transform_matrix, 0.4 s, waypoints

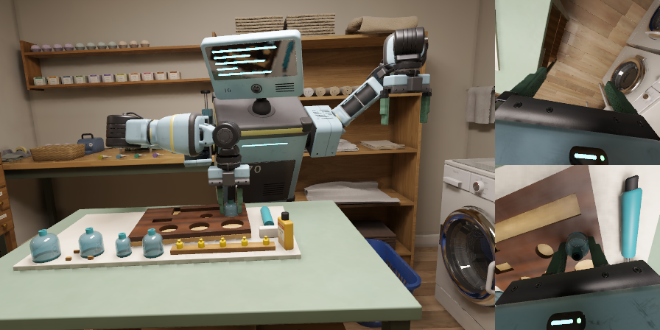R 452 -167 55, 0 0 -100, 17 98 0, 39. L 493 331 281, 0 0 -100, 0 100 0, 110. Base. Camera 1310 -259 344, -97 16 -19, 17 98 -4
right matrix: -0.985 0.174 -0.001 0.452 0.174 0.985 -0.002 -0.167 0.000 -0.002 -1.000 0.055; gripper: 0.039
left matrix: -1.000 -0.001 0.001 0.493 -0.001 1.000 0.000 0.331 -0.001 0.000 -1.000 0.281; gripper: 0.110
base: 0.000 0.000 0.000

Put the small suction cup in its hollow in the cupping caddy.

right matrix: -0.985 0.174 0.000 0.453 0.174 0.985 -0.002 -0.167 -0.001 -0.002 -1.000 0.055; gripper: 0.052
left matrix: -1.000 -0.001 0.001 0.493 -0.001 1.000 0.000 0.332 -0.001 0.000 -1.000 0.281
